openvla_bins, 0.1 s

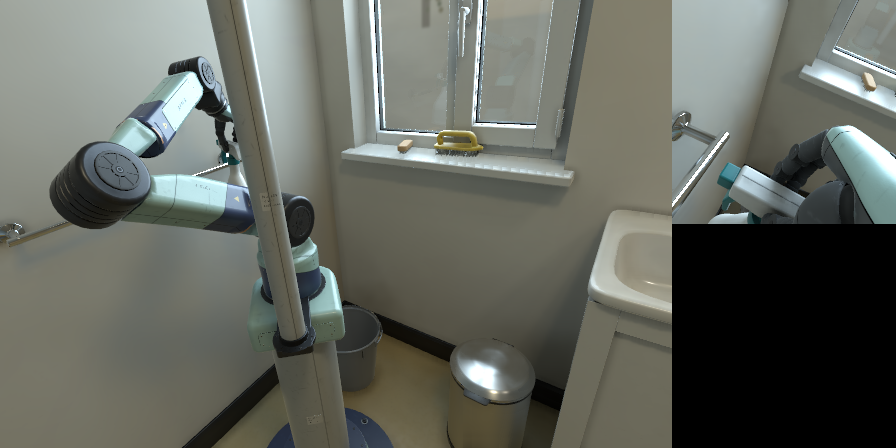R -286 -214 1015, -15 77 61, 62 -41 67, 18, tips 16 30 124, 25 63 126, 7 63 124, -10 42 56, -22 42 51. Camera 1329, -10 -89 -44

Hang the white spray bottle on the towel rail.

120 127 134 127 129 127 8 128 128 128 128 128 128 128 128 128 128 128 128 128 128 128
